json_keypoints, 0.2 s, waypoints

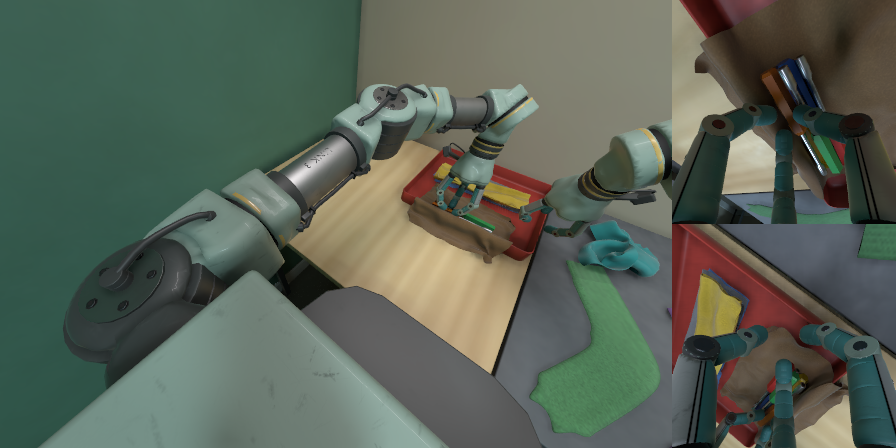R 656 -102 85, 37 5 -93, -93 1 -37, 36, tips 0 -26 146, 23 13 147, -23 13 147. L 602 79 48, -20 0 -98, 98 2 -20, 19, tips 0 19 146, 14 -8 146, -15 -9 146. Base. Camera 86 48 482, 49 41 -77, 64 -77 0
{"right": {"points": [611.1, -107.9, 196.2, 681.7, -102.0, 95.4, 629.8, -101.5, 74.6], "thumb": [0.0, -26.0, 146.4], "index": [22.5, 12.8, 146.5], "middle": [-22.6, 12.7, 146.9]}, "left": {"points": [625.9, 78.5, 165.7, 621.0, 79.2, 44.2, 582.4, 78.4, 52.1], "thumb": [0.0, 18.6, 146.1], "index": [14.4, -8.1, 145.6], "middle": [-15.5, -9.0, 146.0]}, "base": [0.0, 0.0, 0.000]}

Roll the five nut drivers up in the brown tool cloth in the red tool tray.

{"right": {"points": [611.1, -107.9, 196.3, 681.7, -102.0, 95.5, 629.7, -101.5, 74.7], "thumb": [0.0, -26.1, 146.4], "index": [22.6, 12.8, 146.5], "middle": [-22.8, 12.7, 146.9]}, "left": {"points": [626.0, 78.6, 165.4, 624.4, 79.4, 43.2, 579.2, 78.4, 52.5], "thumb": [0.0, 19.2, 147.2], "index": [20.0, -10.9, 146.8], "middle": [-18.6, -10.1, 146.5]}}
